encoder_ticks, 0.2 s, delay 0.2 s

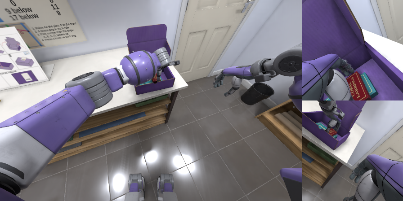R joints 41 65 -7 118 67 -77 9, 458 -320 142, -8 -3 -100, 94 34 -9, 44, tips 15 17 124, 21 76 126, 4 76 125, -13 77 122. L joints 91 2 -75 59 26 -77 75, 644 -28 43, 0 0 -100, -96 -28 0, 84, tips 16 3 124, 24 -96 125, 6 -96 125, -10 -40 66. Torso joints 427. Base. Head 0 56. Camera 159 0 492, 56 0 -83, 0 -100 0
2509,2790,1973,3387,2808,1174,2152,44,15,17,124,21,76,126,4,76,125,-13,77,122,3086,2072,1194,2724,2345,1169,2904,84,16,3,124,24,-96,125,6,-96,125,-10,-40,66,427,0,0,2048,2048,2685

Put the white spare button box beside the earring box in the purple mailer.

2508,2789,1972,3387,2806,1174,2153,45,15,18,125,22,76,126,4,76,126,-13,77,122,3114,2136,1208,2880,2377,1064,2922,85,15,3,124,24,-97,125,6,-97,125,-10,-40,65,428,0,0,2048,2049,2685
